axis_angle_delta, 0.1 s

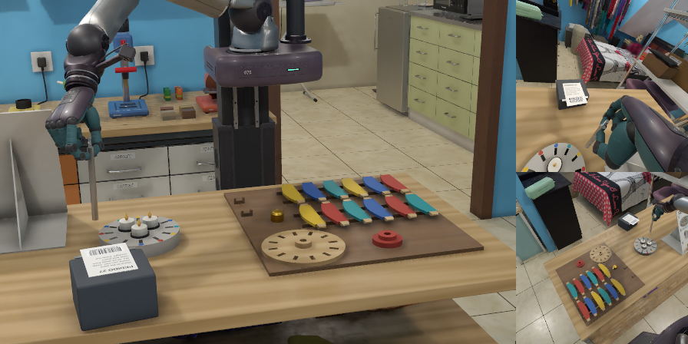R 664 -431 187, 18 19 -96, 81 -58 3, 2, tips 18 34 107, 19 56 108, 6 45 63, -10 43 56, -22 42 51. Base. Camera 1966 -395 561, -93 20 -30, 21 98 -3

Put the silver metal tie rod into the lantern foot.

position: -1.1 2.1 0.1; rotation: 0.82 -0.57 -0.01 0.5; gripper: 0.0; thumb: -0.1 0.6 -0.3; index: 0.2 -0.8 -0.5; middle: 0.0 -0.1 0.1; ring: 0.0 0.0 0.0; little: 0.0 0.0 0.0
base: 0.0 0.0 0.0
